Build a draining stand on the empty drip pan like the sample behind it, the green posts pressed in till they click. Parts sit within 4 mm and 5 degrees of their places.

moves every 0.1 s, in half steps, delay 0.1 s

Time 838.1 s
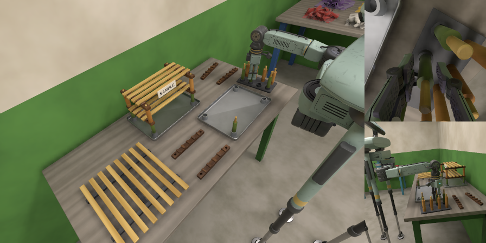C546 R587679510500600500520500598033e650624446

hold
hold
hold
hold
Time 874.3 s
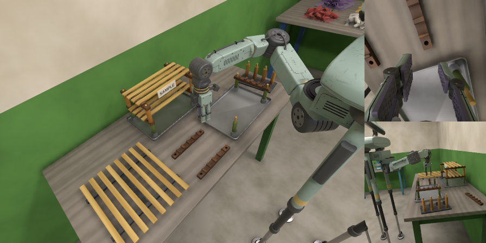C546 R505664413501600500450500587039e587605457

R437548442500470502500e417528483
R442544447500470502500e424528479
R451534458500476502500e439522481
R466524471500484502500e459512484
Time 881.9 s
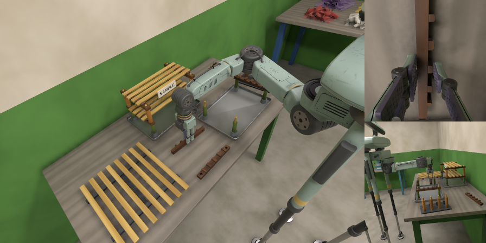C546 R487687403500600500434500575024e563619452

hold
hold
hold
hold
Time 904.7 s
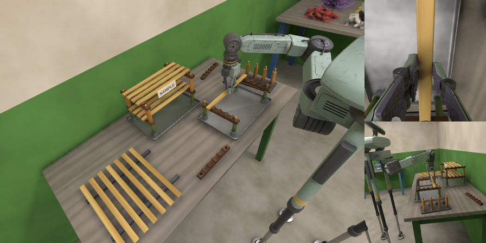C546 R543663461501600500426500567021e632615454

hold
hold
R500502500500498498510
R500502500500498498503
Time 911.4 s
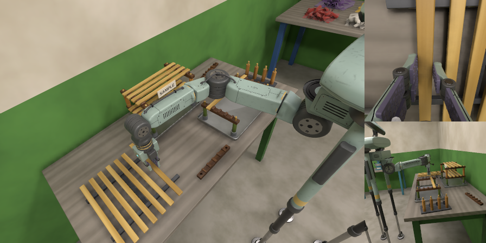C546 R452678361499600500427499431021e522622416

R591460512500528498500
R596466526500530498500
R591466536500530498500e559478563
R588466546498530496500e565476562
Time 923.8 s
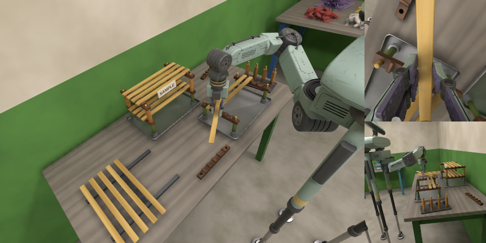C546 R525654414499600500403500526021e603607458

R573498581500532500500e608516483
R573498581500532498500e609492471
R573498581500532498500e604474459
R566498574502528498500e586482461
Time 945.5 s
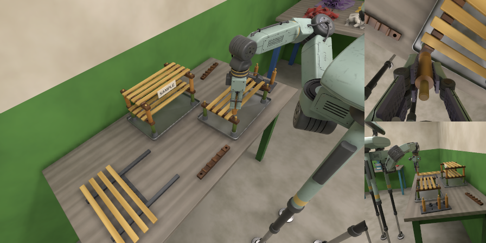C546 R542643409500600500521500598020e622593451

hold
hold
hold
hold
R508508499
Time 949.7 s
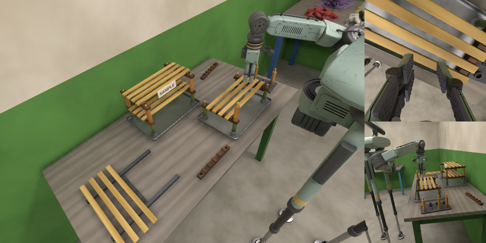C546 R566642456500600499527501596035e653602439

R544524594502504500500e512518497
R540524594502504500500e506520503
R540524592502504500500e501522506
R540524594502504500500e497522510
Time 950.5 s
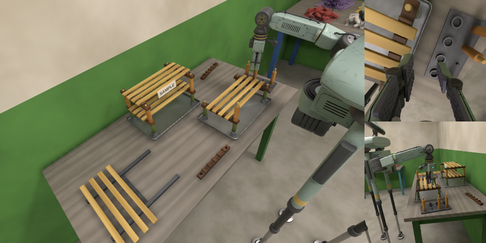C546 R585652497500600499533501594035e654608441

R537522586502504498500
R532522575502504498500
R523518560
R516514546502502500500
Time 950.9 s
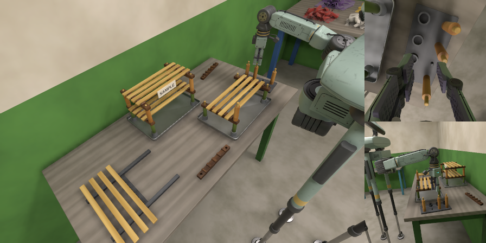C546 R594658517500600499536501593035e647613446

R508508525
hold
hold
hold
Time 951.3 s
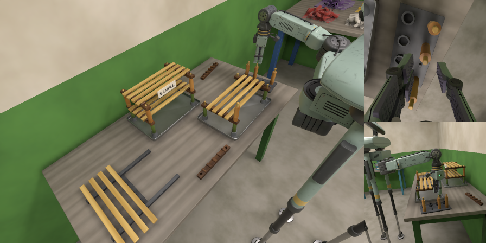C546 R596659521500600499537501593035e645613447

R498526500e504506498
R498554500e506520501
R500572500e510534499
R500574500e508536501
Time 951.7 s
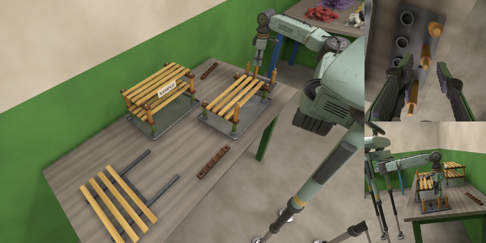C546 R596665521500600500537500593035e646615447

R500560500
R500540500
R500520500502500500500
hold
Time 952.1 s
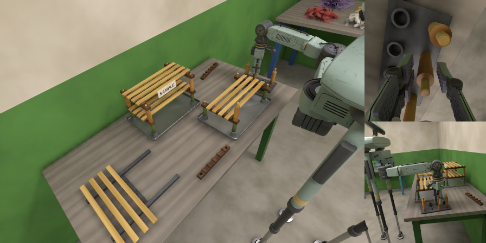C546 R596678521500600500537500593035e648622447

hold
R498500500500500500465
hold
R500500500
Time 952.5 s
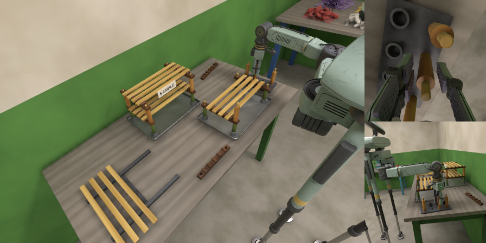C546 R596679521500600500537500593032e648622447

hold
hold
hold
hold
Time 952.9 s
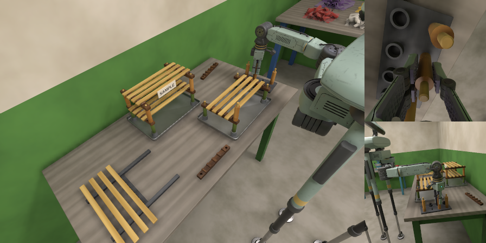C546 R596679521500600500537500593020e648622447

hold
hold
hold
R500478500
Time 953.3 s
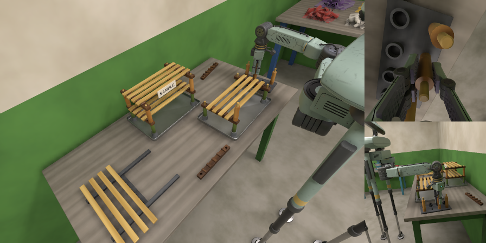C546 R596679521500600500537500593020e648622447

R498454500
R489432489e496462498
R476422476e496454496
R459424460e494460497
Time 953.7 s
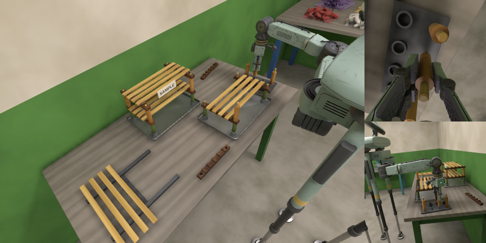C546 R594667520500600501537500593020e647615447

R444434449e492468499
R435440442e490468499
R433442438e486466501
R431446438e482470502
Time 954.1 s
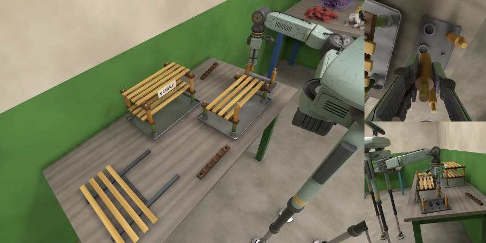C546 R584654510500600501537499593020e646610446

R431452436e480470502
R428470433e478474504
R422484429
R422494429
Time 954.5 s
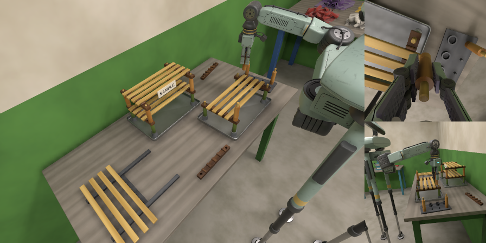C546 R566644494500600501537499593020e640602447

R422498427e465488513
R422498427e461484513
R424498427e457488514
R420498427e451486514
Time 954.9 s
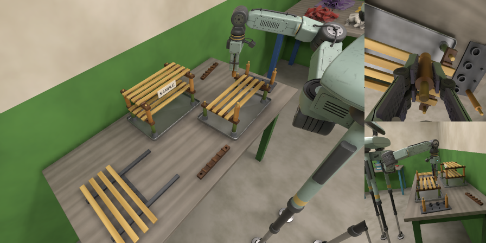C546 R549644478500600501537499593020e632599450

R422500429e445484513
R424498429e441486513
R422498429e437486511
R422498429e431484508
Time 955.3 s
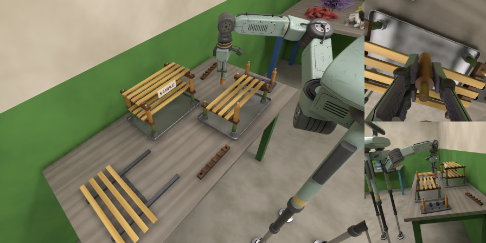C546 R532643462500600501537499593020e618596453

R422498429e427486508
R428498433e429488504
R439500442e438490501
R450500453e448492497
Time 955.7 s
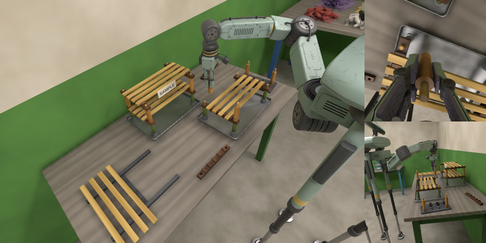C546 R517643448500600501537499593020e606593454

R463500467
R480500480
hold
hold
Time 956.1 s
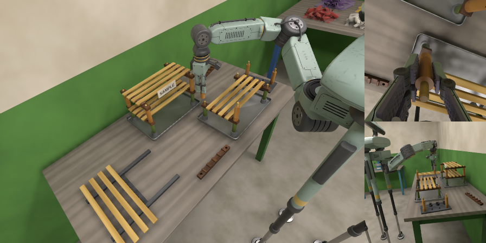C546 R508643440500600500537500593020e598592453

hold
hold
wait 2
R508508497
R517518493498500502500
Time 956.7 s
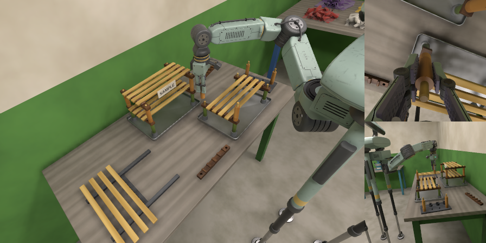C546 R509643440500600500537500593020e598592453

R514520495
R506518499
R502518500
R500518500
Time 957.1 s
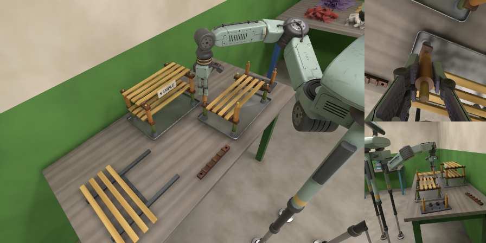C546 R511647440499600499537501593020e601595454

R500520500
R500524498
R500522500e500504502
R500516500
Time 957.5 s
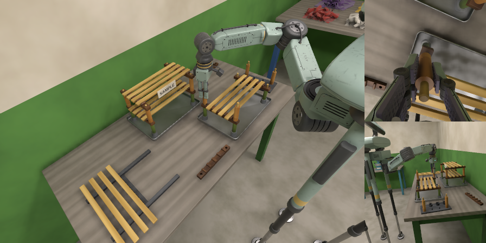C546 R511652439499600499537501593020e601597455

R500508500
R500504500
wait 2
R500504500500500500511
hold
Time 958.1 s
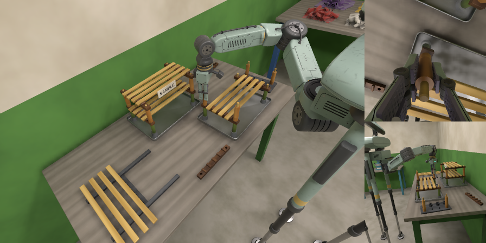C546 R511654439499600499537501593020e601597455

hold
hold
hold
hold
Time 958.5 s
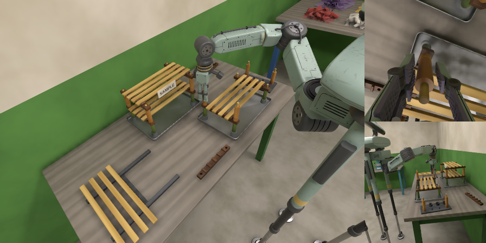C546 R511654439499600499537501593031e601597455

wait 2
R500478500500500498500
R500452500502500498504
R500428500e490492497
R504418502e494494497
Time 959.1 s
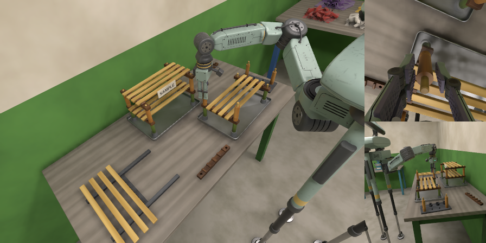C546 R511647439500600500537500593032e600595455

R528434519500504500500e521488494
R555456535500506498500e551490494
R576482547500506498500e573502496
R586504552500508500500e587514496
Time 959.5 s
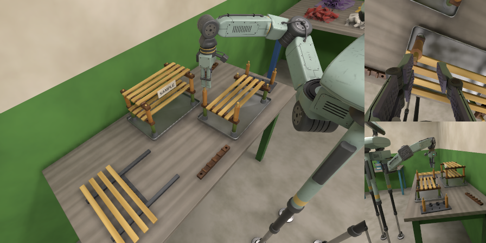C546 R517635443500600500539500592035e605593454

R590516554500508500500e594510486
R588520554498508500500e588508482
R588522554498508498500e582516481
R590524554500510498500e578524481
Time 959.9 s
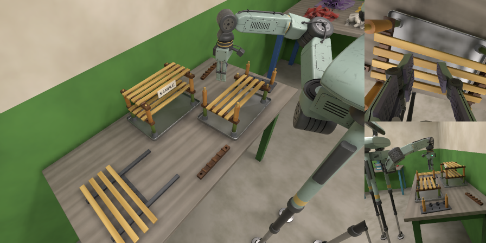C546 R539638456499600500545501589035e630597450

R586524554500508498500e572526478
R588524554500508500500e571526474
R588524554500508500500e569528472
R586522554502508498500e559520471
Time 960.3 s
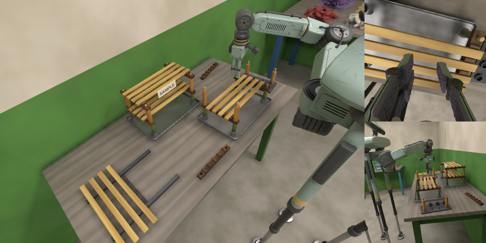C546 R558643468499600500551501586035e646603445

R586522554502508498500e555506465
R586522552500508500500e549508466
R588524554500510500500e545516470
R586524554500508498500e536518475
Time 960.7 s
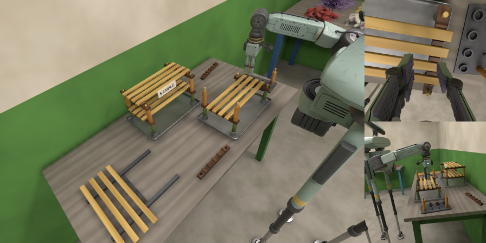C546 R578648480499600500556501583035e657607437

R588524554500508498500e532518477
R588522554500508500500e530518477
R588524554502508500500
R584524551502508498500
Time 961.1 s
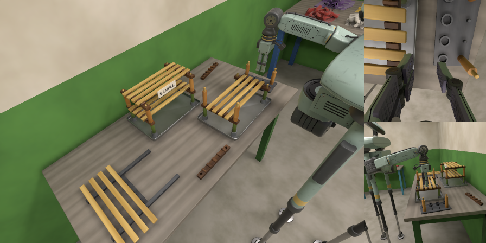C546 R595652491499600499561501580035e662610433

R580522549502508498500
R569520542500508498500e511510491
R557518535500506498500e509504491
R540512526502504500500e504504496
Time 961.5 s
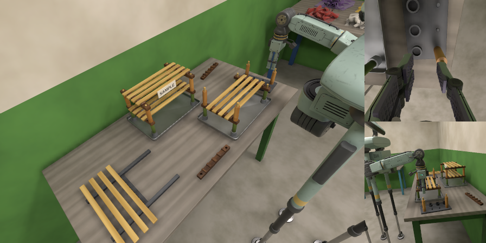C546 R612658501500600500565501576035e666614431

R521508514
hold
R498500500500500498500
hold
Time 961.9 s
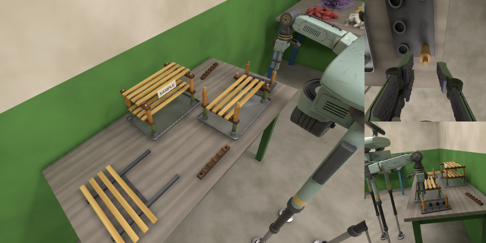C546 R618659505499600500567500575035e667615430

R500504500
R500524500
R500550500
R500568500e508534497
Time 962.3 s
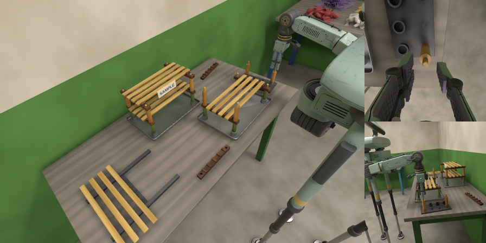C546 R618662504500600500567500575035e667616430

R500574500e508532495
R498560500
R500540500
R500520498
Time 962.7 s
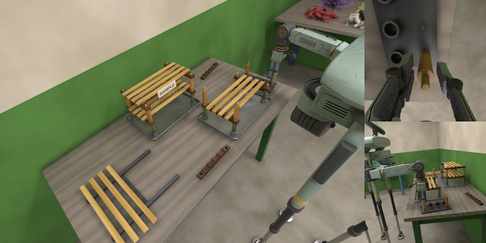C546 R617676505500600500567500575035e668623430

R500504500
hold
R500500500500500500465
hold
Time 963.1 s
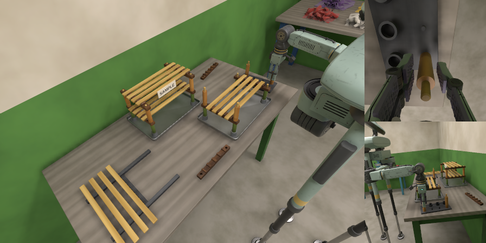C546 R617678505500600500567500575035e668624430

hold
hold
hold
hold
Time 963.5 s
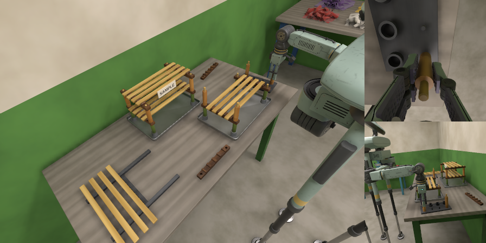C546 R618679504500600500567500575020e668624430

hold
hold
hold
hold
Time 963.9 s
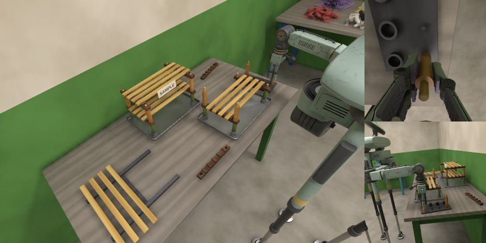C546 R618679504500600500567500575020e668624430

R500480500
R498456498
R493438487e500468496
R484426475e503458490
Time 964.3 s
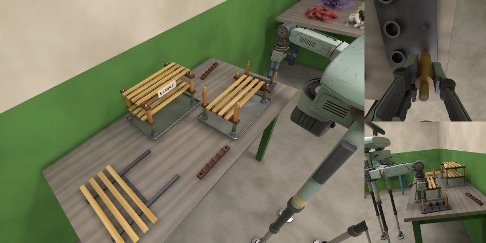C546 R617672504500600500567500575020e668623430

R472428455e505460486
R459436438e507468485
R454444428e508466483
R454450428e504442476
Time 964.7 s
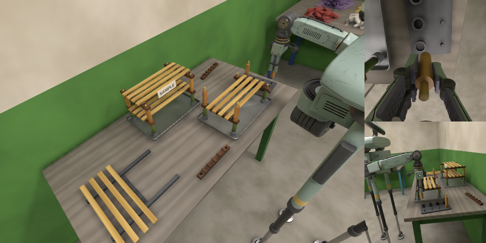C546 R610657493500600501567499575020e669614427

R450452423e502438474
R450456423e502458480
R456466430e499474488
R459472436e499478492
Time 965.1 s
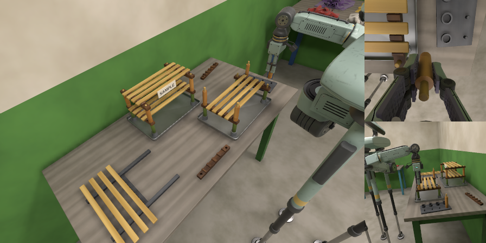C546 R599647475500600501567499575020e670602421

R466478449e496482496
R473484462e496486498
R486494479
R497498494
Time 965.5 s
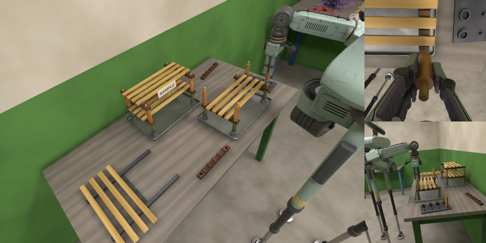C546 R593643466500600500567499575020e669598421

R500500500
hold
hold
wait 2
R506508495500500502500
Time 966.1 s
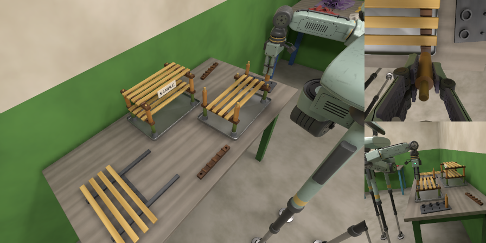C546 R593643466500600500567500575020e669599421

R513516489
R513520491498500502500
R506518497
R502518500
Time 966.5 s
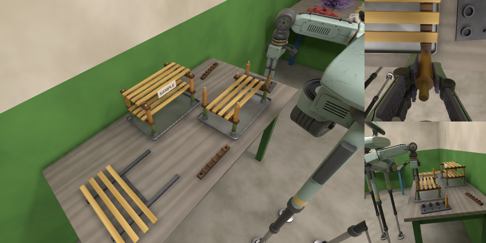C546 R595646465499600499567502575020e672602419

R500518500
R498522500
R500524500
R500522500
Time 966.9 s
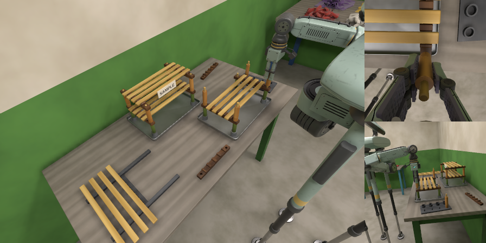C546 R595651465499600499567501575020e672604419

R500516500e502502498
R500508500
hold
R500504500
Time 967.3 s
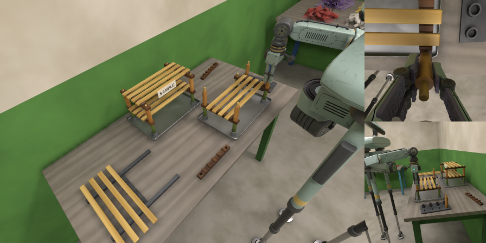C546 R595653465499600499567502575020e673605419

hold
R500504500500500500511
hold
hold
hold
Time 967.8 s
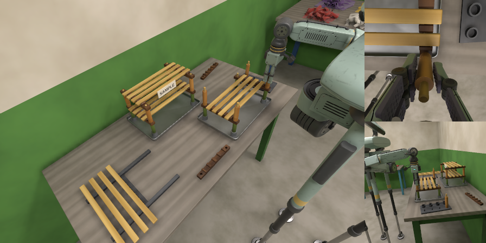C546 R595654465499600499567502575031e673605419

hold
hold
R500476500502500498500
R500452500502500498504
R500430500e490464495
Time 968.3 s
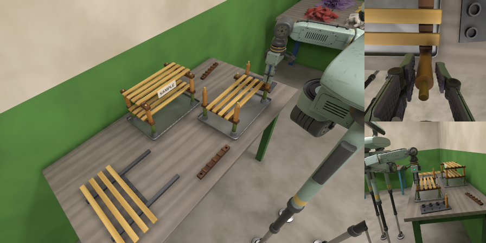C546 R595650465500600500567500575031e672602419

R499418506500502500500e484458499
R495432534500510500500e473462516
R488462565500518500500e461472533
R485506583500522498500e460490545
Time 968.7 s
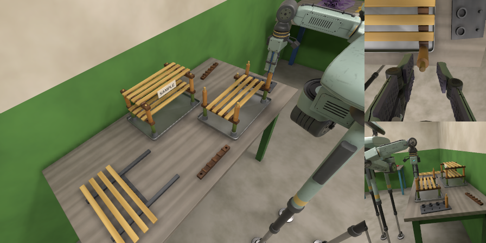C546 R595636468499600500569500572035e669596420

R482540589500524498500e461508551
R485562583500524500500e468522547
R485572577502522500500e472530544
R488572567502518500500e477534538
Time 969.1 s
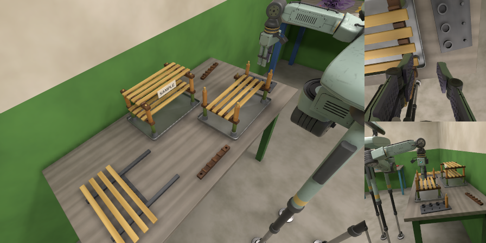C546 R591642486500600499581501559035e660597430

R489568559502516500500e477532534
R492558545502512500500e482528527
R493542532502508500500e489516515
R496522518e495510508
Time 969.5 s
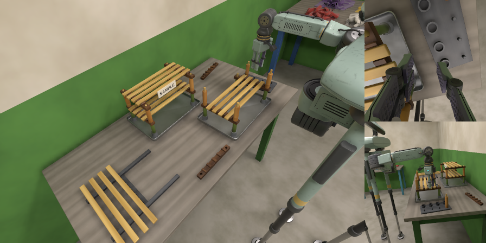C546 R589657500500600499587500549035e654604439

R500506504502502500500
hold
R500500500
B501499500
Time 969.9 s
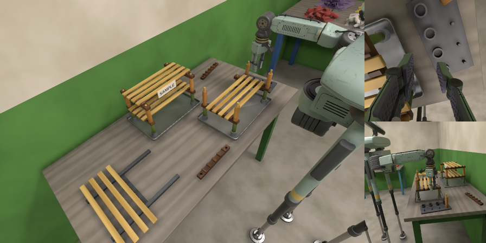C546 R589659501500600500588500547035e654604439

B508495500
B521488500
B534480500
B542474501
